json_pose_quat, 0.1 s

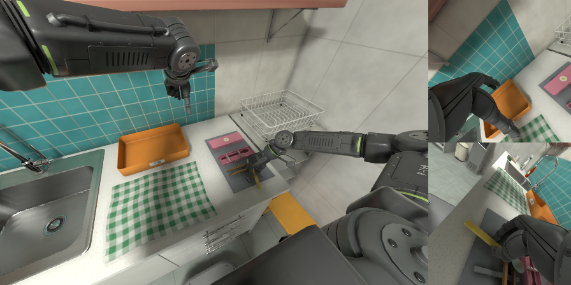R 386 -340 42, -1 -2 -100, 27 96 -2, 8, tips 13 28 104, 20 49 105, 5 49 105, -8 34 48, -18 34 44. L 558 -113 348, 0 0 -100, -100 0 0, 81, tips 13 11 103, 20 -89 104, 6 -90 105, -8 -34 56, -18 -33 50. Base. Camera 129 -35 587, 65 -28 -70, -39 -92 0
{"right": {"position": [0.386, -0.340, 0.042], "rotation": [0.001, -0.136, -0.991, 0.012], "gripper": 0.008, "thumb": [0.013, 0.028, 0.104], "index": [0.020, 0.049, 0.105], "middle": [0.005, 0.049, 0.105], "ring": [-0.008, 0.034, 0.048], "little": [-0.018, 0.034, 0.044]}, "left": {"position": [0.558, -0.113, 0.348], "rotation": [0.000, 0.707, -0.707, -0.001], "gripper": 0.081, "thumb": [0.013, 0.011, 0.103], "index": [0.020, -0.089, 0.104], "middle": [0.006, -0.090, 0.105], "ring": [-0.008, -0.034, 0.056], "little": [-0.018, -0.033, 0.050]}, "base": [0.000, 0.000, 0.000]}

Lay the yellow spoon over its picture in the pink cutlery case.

{"right": {"position": [0.386, -0.338, 0.043], "rotation": [-0.002, -0.372, -0.928, 0.004], "gripper": 0.000, "thumb": [0.014, 0.038, 0.101], "index": [0.019, 0.043, 0.103], "middle": [0.005, 0.044, 0.103], "ring": [-0.008, 0.034, 0.047]}, "left": {"thumb": [0.013, 0.010, 0.103], "little": [-0.017, -0.033, 0.051]}}
